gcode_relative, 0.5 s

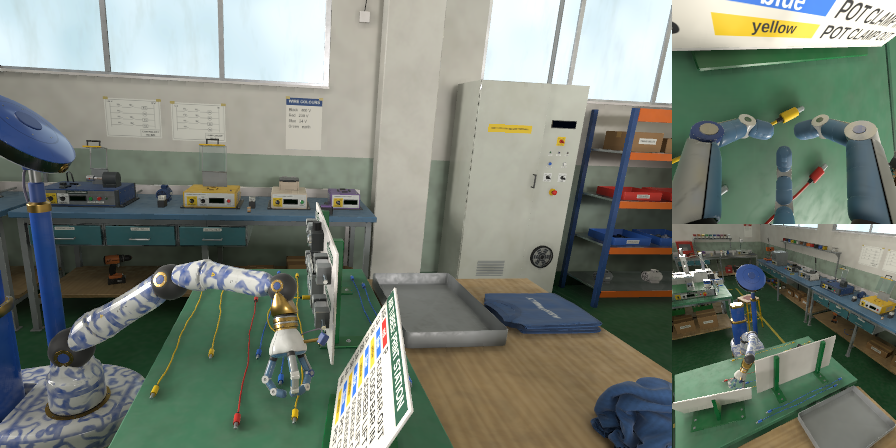R 659 -277 33, 10 -57 -82, -78 -55 29, 26, tips 0 -21 133, 18 10 133, -18 11 133. Base. Camera 634 -1089 647, 13 96 -24, 99 -12 4

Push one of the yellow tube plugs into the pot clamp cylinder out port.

G91 G1 X11.8 Y-16.8 Z-27.6 A0.1 B0.2 C5.1 S23.9
M100 (middle) 1.1 -1.1 0.1
